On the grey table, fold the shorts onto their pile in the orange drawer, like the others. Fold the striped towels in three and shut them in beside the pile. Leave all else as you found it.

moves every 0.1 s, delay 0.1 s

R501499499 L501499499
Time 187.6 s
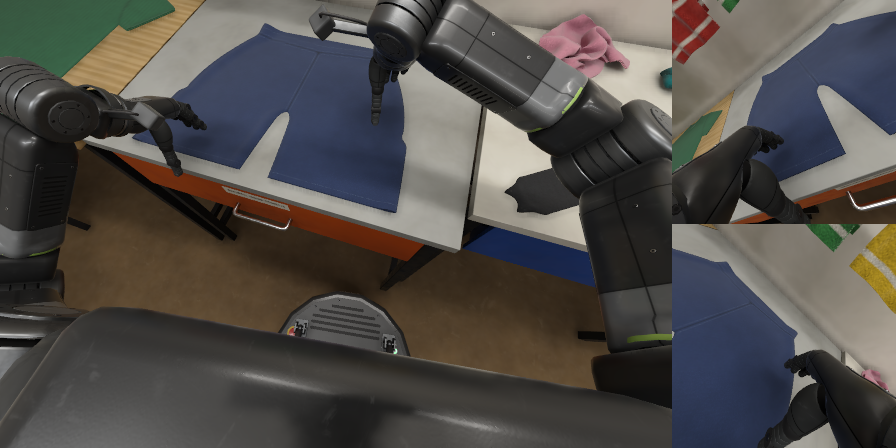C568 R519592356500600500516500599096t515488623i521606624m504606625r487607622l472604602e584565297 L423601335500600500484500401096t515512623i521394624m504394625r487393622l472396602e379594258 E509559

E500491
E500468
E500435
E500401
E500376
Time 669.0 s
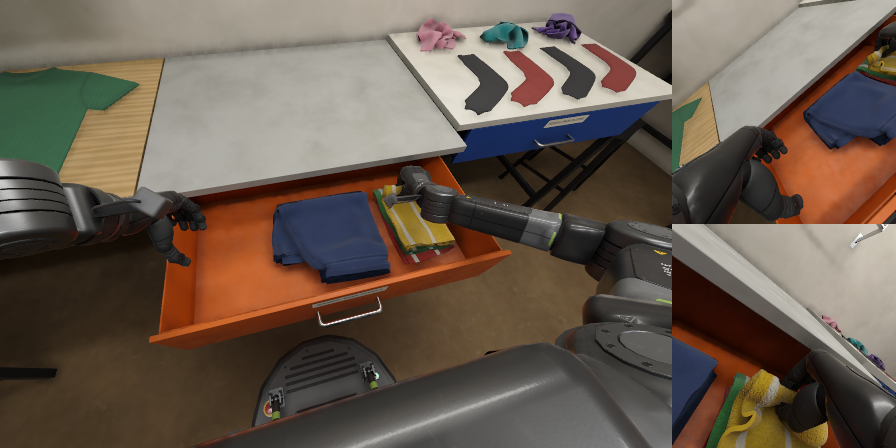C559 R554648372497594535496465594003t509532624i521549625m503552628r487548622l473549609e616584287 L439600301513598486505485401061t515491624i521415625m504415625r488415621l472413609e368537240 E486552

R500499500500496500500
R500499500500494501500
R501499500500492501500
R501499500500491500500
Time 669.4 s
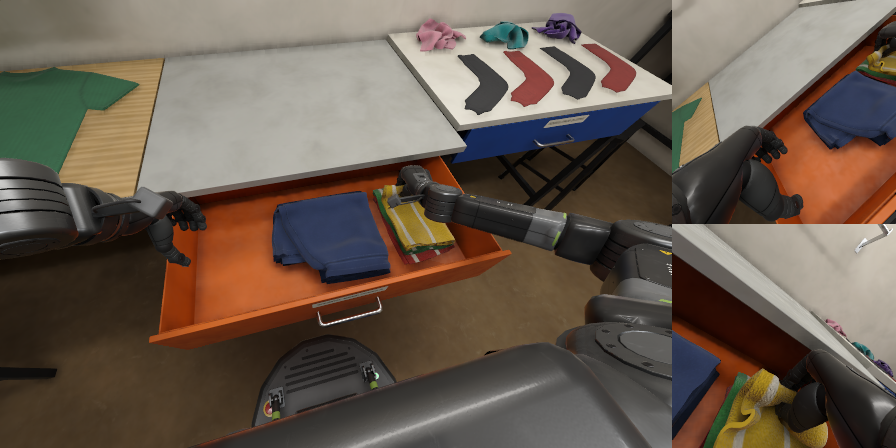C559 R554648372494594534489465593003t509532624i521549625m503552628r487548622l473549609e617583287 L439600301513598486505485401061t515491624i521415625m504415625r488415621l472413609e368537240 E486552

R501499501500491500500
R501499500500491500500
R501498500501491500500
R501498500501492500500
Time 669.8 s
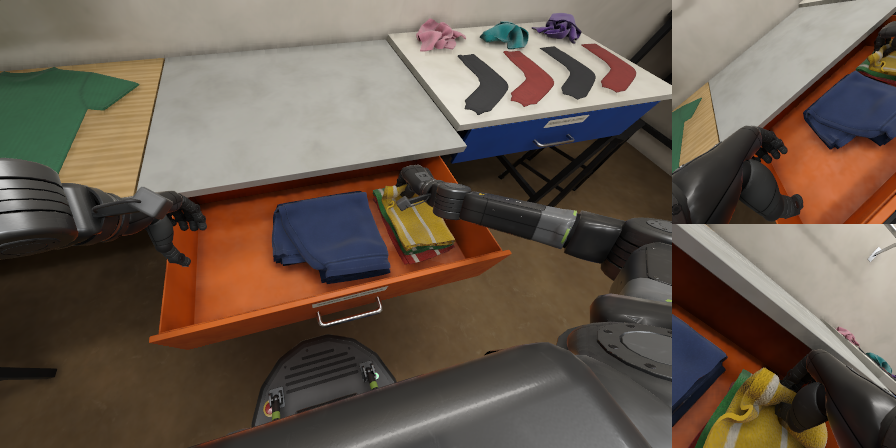C559 R554648373490594533477466591004t510532624i521549625m503552628r487548622l473549609e618580286 L439600301513598486505485401061t515491624i521415625m504415625r488415621l472413609e368537240 E486552

R501499500500494500500
hold
R500499500500498500500
hold
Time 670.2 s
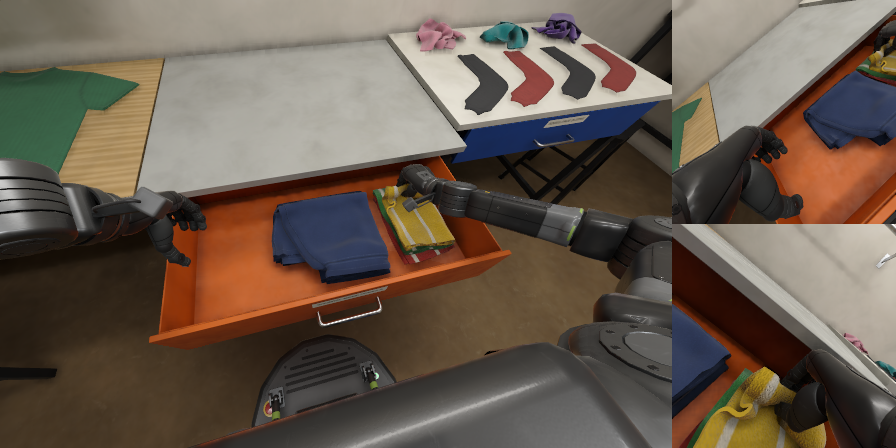C559 R554648373487594532471466589004t510532624i522549625m503552628r487548622l473549609e619578286 L439600301513598486505485401061t515491624i521415625m504415625r488415621l472413609e368537240 E486552

hold
hold
R499499499500501500500t509537483i497481491m502488492r501498498l499503501
R499499499501502500500t506516495i499503500m500507499r499514501l497513502
R499498500501502501500t505489500i500525501m499526500r500529501l497526502
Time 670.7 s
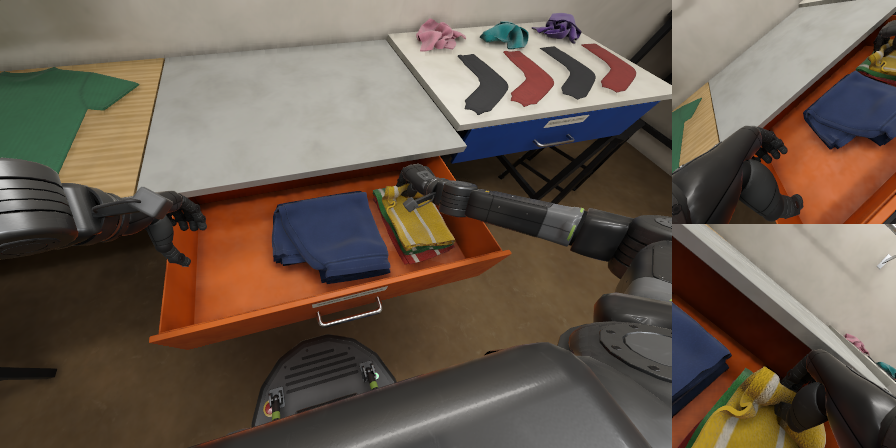C559 R554648373488594532470466589004t510532624i522550625m504552628r487548622l472550610e619578286 L439600301513598486505485401061t515491624i521415625m504415625r488415621l472413609e368537240 E486552

R499498500501503501500t504478501i500529501m498531500r500531500l501532499
R500498499501504500500t504472501i499525499m500524497r501521499
R500498498501504500500t501484500i499515498m500510497r501511498e499501501
R500497499502504500500t500496499i500506498m500501498r501504499e499500501
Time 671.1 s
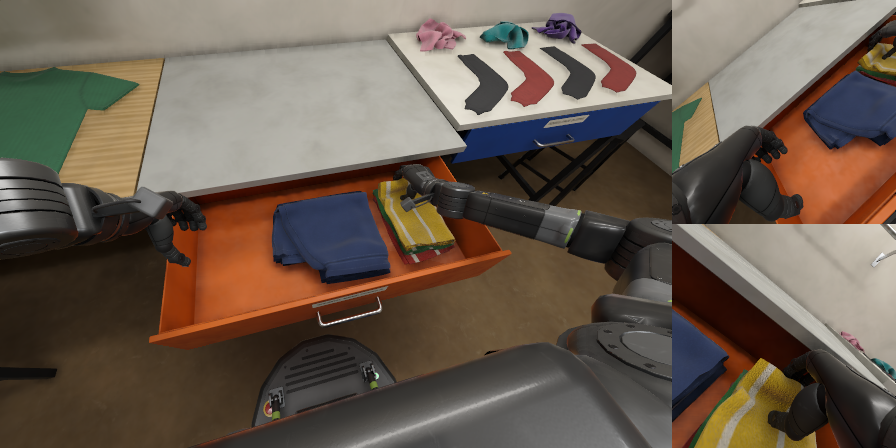C559 R554648373488594533474465590051t515514625i521578627m504582627r487580622l471582610e619579285 L439600301513598486505485401061t515491624i521415625m504415625r488415621l472413609e368537240 E486552

R500497499502505500500i500502500m500499500
R499498497501504501500
R500497497501503501500
R501496497502503500500
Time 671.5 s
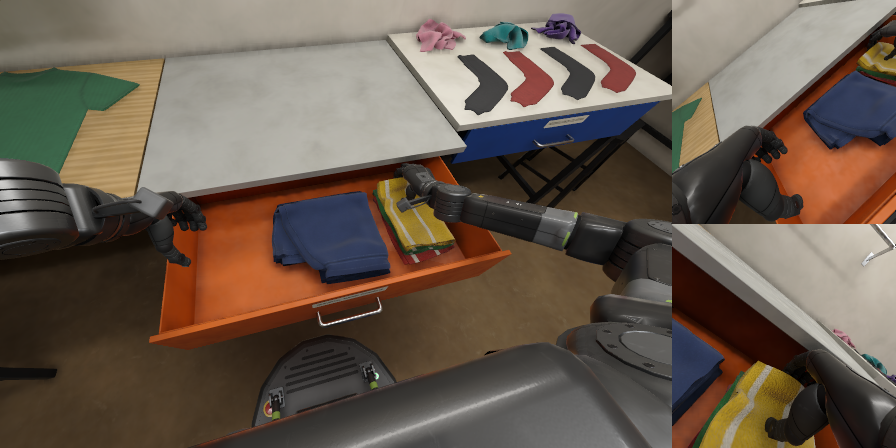C558 R554647373490593536481463591059t515510624i521584626m504584625r488584621l472585610e619580285 L439600301513598486505485401061t515491624i521415625m504415625r488415621l472413609e368537240 E486552

R501496497502503500500
R500496497502502500500
R500496497
R500496497501501500500
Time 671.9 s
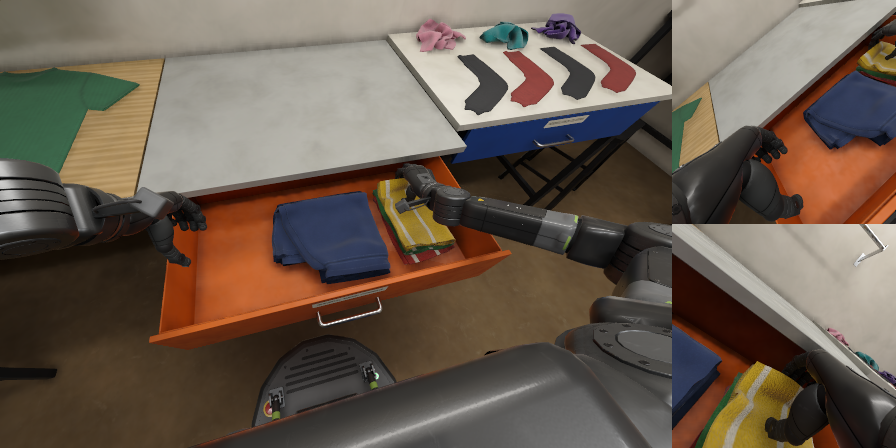C558 R555646372491592539484460590059t515510624i521584626m504584625r488584621l472585610e619581284 L439600301513598486505485401061t515491624i521415625m504415625r488415621l472413609e368537240 E486552

R501496497501501500500
R500496496502501500500
R500496497
R500497497
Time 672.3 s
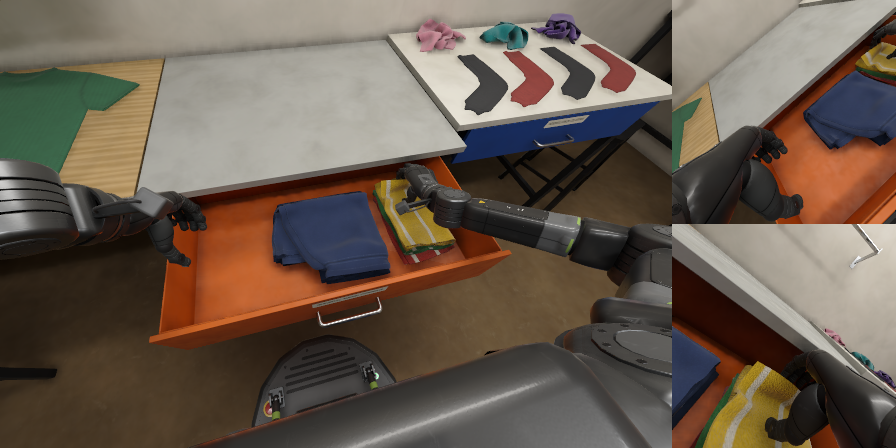C558 R555645371491591541485459590059t515510624i521584626m504584625r488584621l472585610e620580284 L439600301513598486505485401061t515491624i521415625m504415625r488415621l472413609e368537240 E486552

R501497498501500500500
hold
hold
R500499499
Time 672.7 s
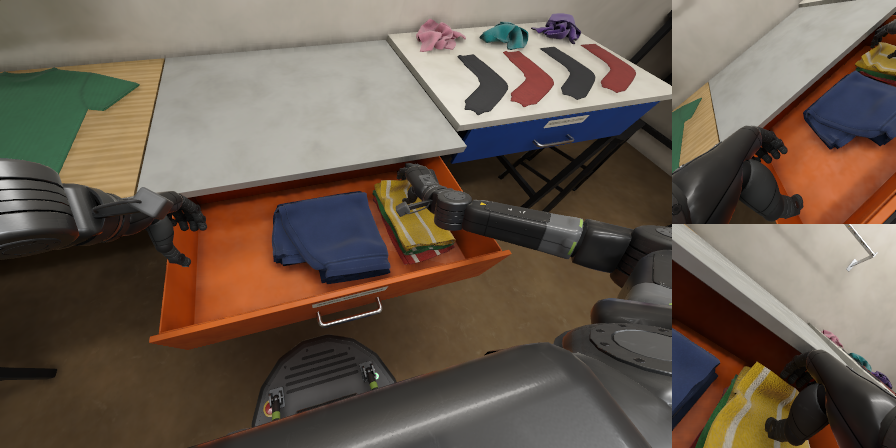C558 R555644370491590542485457589059t515510624i521584626m504584625r488584621l472585610e620580283 L439600301513598486505485401061t515491624i521415625m504415625r488415621l472413609e368537240 E486552

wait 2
R500498499501500501500
hold
R500498498503500500500
R499497498504500500500
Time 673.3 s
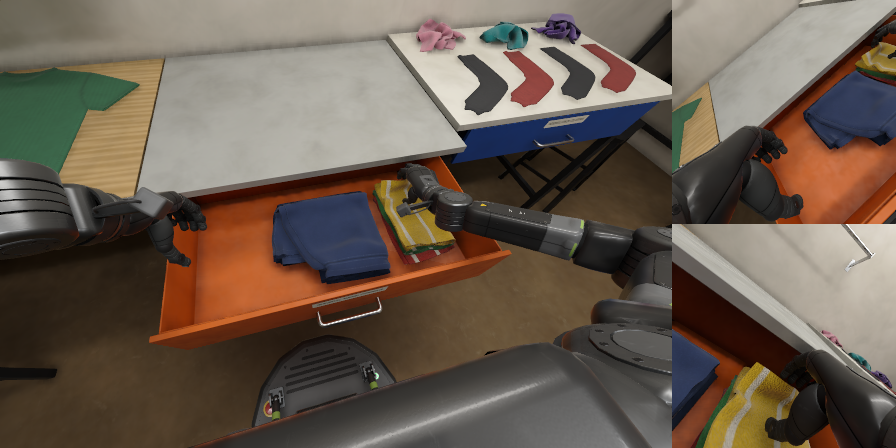C558 R555644370491590543486456589059t515510624i521584626m504584625r488584621l472585610e621580282 L439600301513598486505485401061t515491624i521415625m504415625r488415621l472413609e368537240 E486552

R499496497505500501500
R500495497505500501500
R501496496505500501500
R502496496504500501500
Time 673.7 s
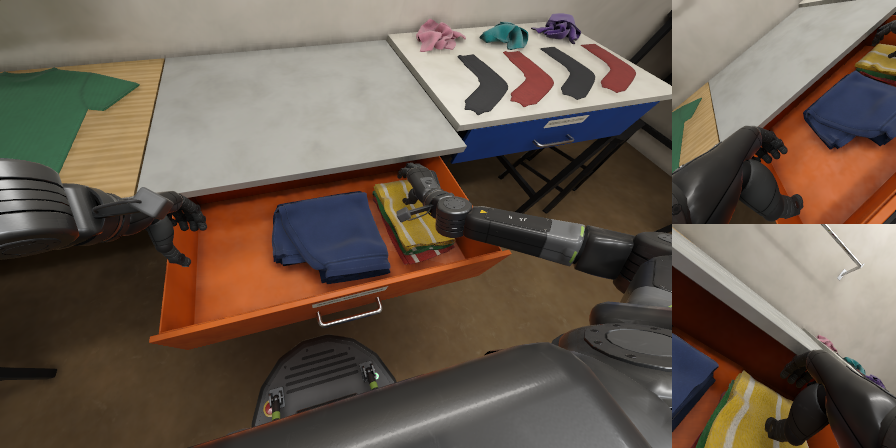C558 R555642369490587549486450586059t515510624i521584626m504584625r488584621l472585610e621581281 L439600301513598486505485401061t515491624i521415625m504415625r488415621l472413609e368537240 E486552

R502495495503500500500
R502494493502500500500
R502494492
R503495491
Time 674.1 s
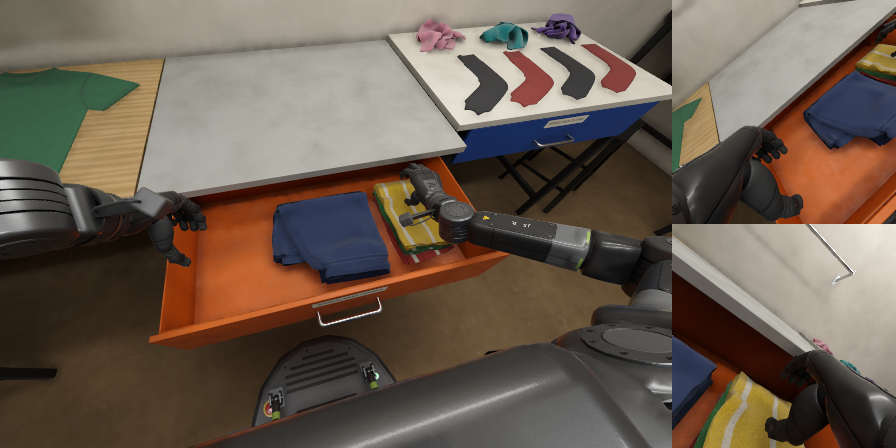C558 R556640367489585552486447584059t515510624i521584626m504584625r488584621l472585610e622580279 L439600301513598486505485401061t515491624i521415625m504415625r488415621l472413609e368537240 E486552

R504495490
R504494489499500500500
R504494488
R504495488498500499500
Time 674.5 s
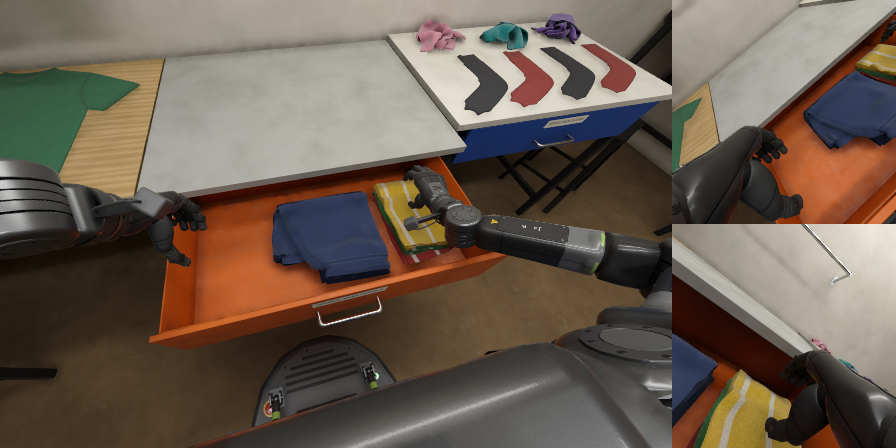C558 R558638363489585552486447584059t515510624i521584626m504584625r488584621l472585610e625577277 L439600301513598486505485401061t515491624i521415625m504415625r488415621l472413609e368537240 E486552

R504496488498500499500
R504496490498500500500
R503497492
R502497495499500500500
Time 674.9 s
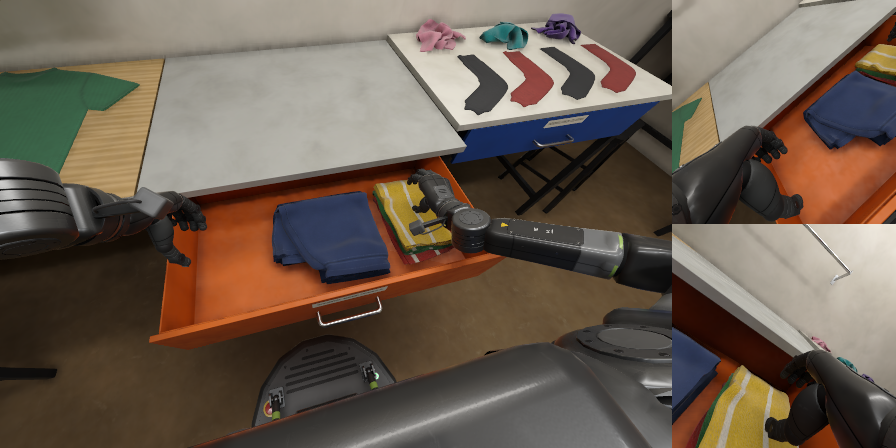C558 R559637358490586549486450585059t515510624i521584626m504584625r488584621l472585610e627574275 L439600301513598486505485401061t515491624i521415625m504415625r488415621l472413609e368537240 E486552

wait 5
R500499500
hold
hold
R500485492501496500500t500506501i500496500m500495500r500495500l500496500
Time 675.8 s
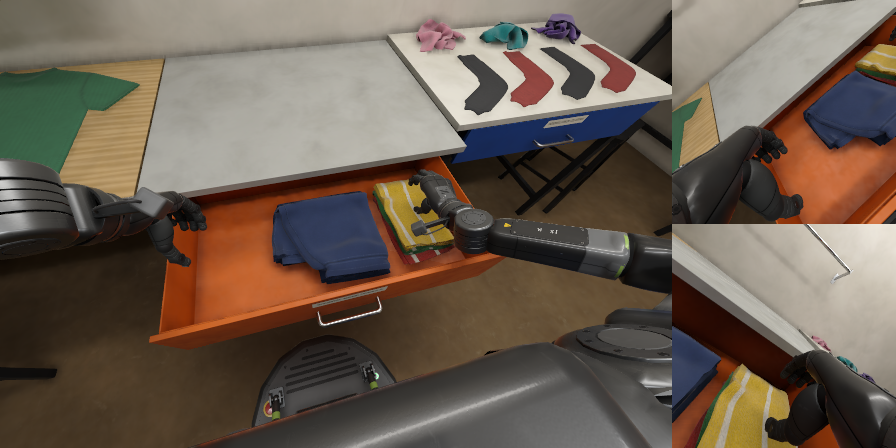C558 R560637358490587549486450586059t515510624i521584626m504584625r488584621l472585610e627572274 L439600301513598486505485401061t515491624i521415625m504415625r488415621l472413609e368537240 E486552

R501470483502492501500
R501464477502491501500i500496500m500495500r500495500
R500468475502490502500t500504500i500495500m500495500r500495500l500497500
R499472474503490503500t500504500i500495500m500495500r500495500l500497500
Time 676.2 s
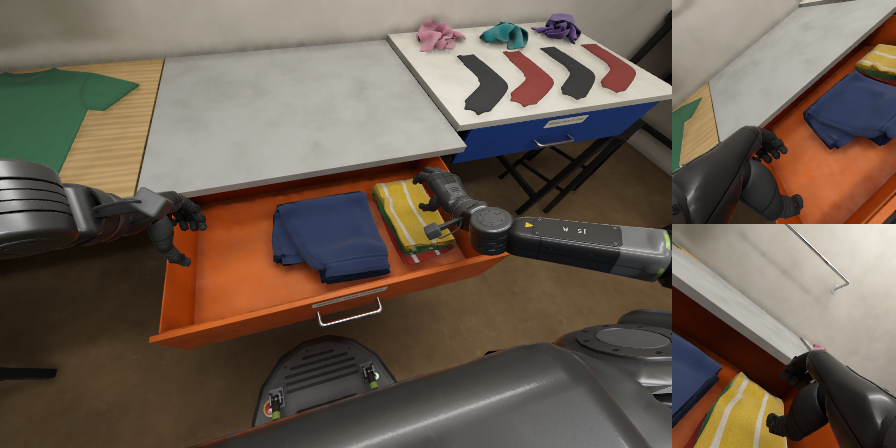C558 R560627352485586550479448583049t515515625i521580626m504579625r488579621l472581610e631562270 L439600301513598486505485401061t515491624i521415625m504415625r488415621l472413609e368537240 E486552

R499475472503490503500t500504500i500494500m500495500r500495500l500497500
R499477470504489504500t500504500i500494500m500495500r500495500l500497500
R498479467505489506500t500505500i500493500m500495500r500495500l500497500
R498481464506489507500t500505500i500493500m500495500r500495500l500497500
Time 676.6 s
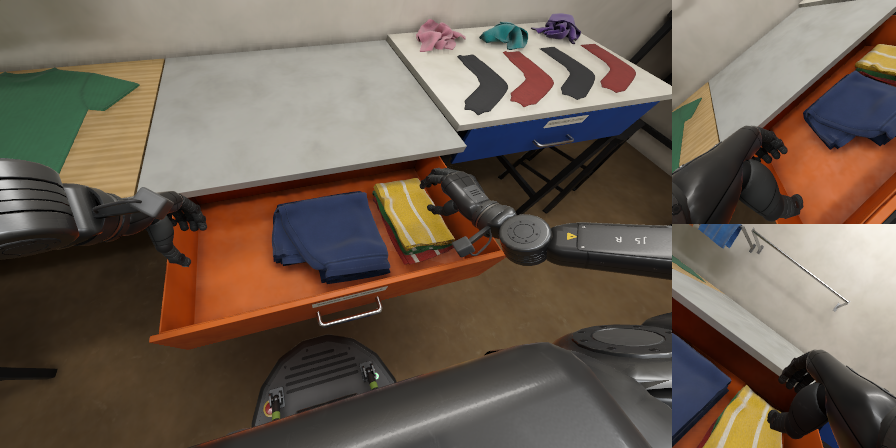C558 R559616340474582551470443576038t515520625i521573626m504573625r488573622l472578610e633545264 L439600301513598486505485401061t515491624i521415625m504415625r488415621l472413609e368537240 E486552

R497483463506489506500t500505500i500493500m500495500r500495500l500496500
R498486463506489506500t499505500i500493500m500495500r500495500e498479486
R499490463505489506500t499505500i500493500m500495500r500495500l500496500
R501495461505491506500t500506500i500493500m500495500r500495500l500495500
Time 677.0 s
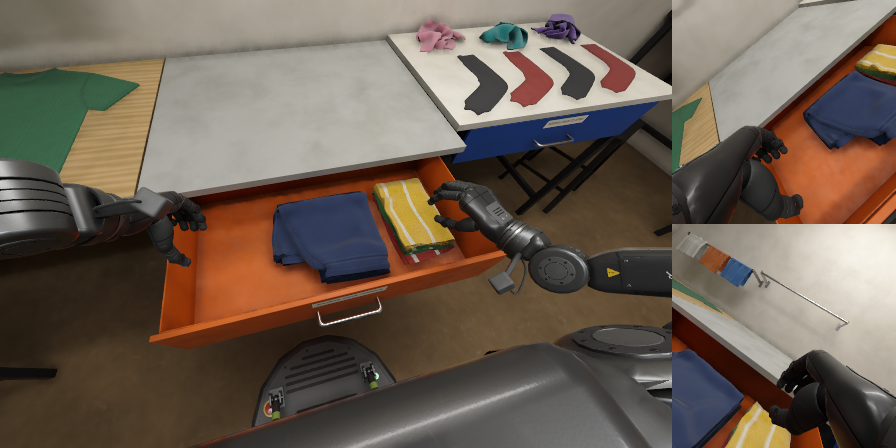C558 R558609325459575552464434566024t515526625i521564626m504566625r488566622l472573610e633533258 L439600301513598486505485401061t515491624i521415625m504415625r488415621l472413609e368537240 E486552

R503501460505493506500t500506500i500493500m500495500r500495500l500495500
R505505458506495506500t500506500i500493500m500495500r500495500l500494500
R507507458506497505500t500506500i500493500m500495500r500495500l500494500
R507510460505497505500t500506500i500495499m500494500r500495500l500494500
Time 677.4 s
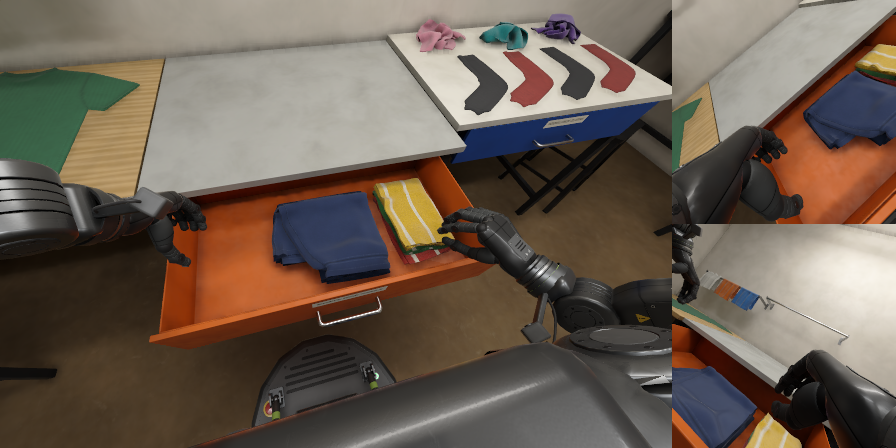C558 R559608308448567553463426557010t515533625i521556626m504560626r488560622l472567610e632529257 L439600301513598486505486401061t515491624i521415625m504415625r488415621l472413609e368537240 E486552

R507513463505497504500t500506500m500494500r500495500l500494500
R506516471505498504500t500506500m500494500r500495500l500494500
R505519477504500503500t500506498i500499500m500498499r500496500l501492500
R503526483503501503500t501507498m500499499r500497500
